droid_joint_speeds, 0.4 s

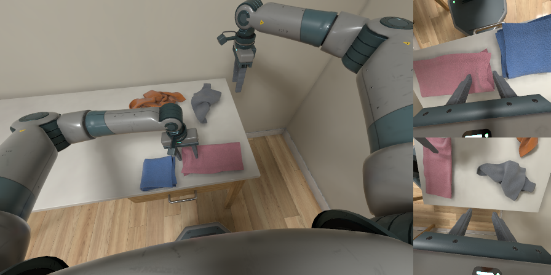R joints 92 34 -93 81 -88 89 -40, 703 -227 1037, 0 -1 -100, 100 -6 0, 60. L joints 68 24 -91 114 67 -83 87, 475 23 857, 0 -11 -99, 5 99 -11, 63. Torso joints 776. Base. Head -8 55. Camera 128 -11 1490, 56 -8 -82, -14 -99 0

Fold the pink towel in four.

[0.00, 0.00, 0.00, 0.00, 0.00, 0.00, 0.00, 0.53, -0.03, 0.00, -0.02, -0.02, -0.03, 0.02, -0.02, 0.45, 0.000, 0.000, 0.000, 0.000, 0.00, 0.00]
